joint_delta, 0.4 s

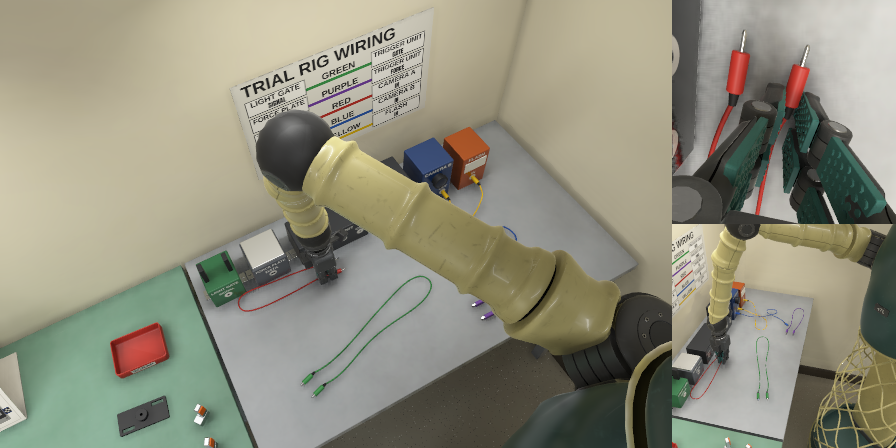R joints 109 9 -18 99 45 -16 78, 643 -461 23, -4 -4 -100, -68 73 0, 11. Torso joints 830. Base. Camera 300 115 1264, 25 -49 -83, -93 -35 -7

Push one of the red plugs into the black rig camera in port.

R562521498564446530414495 B500500500
